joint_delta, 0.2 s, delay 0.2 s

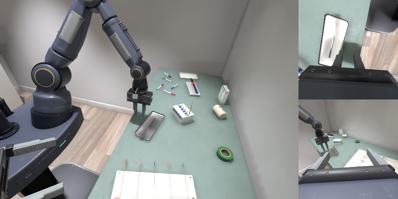R joints 10 7 -2 145 102 53 17, 375 -83 1061, 59 79 -19, 81 -59 2, 110. L joints 24 24 3 114 -28 38 96, 387 336 863, 1 -5 -100, -100 -10 0, 29. Torso joints 508. Camera 607 -174 1355, -26 76 -59, 93 35 5

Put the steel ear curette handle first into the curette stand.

R500500500501500501500500 L363566447456342542621495
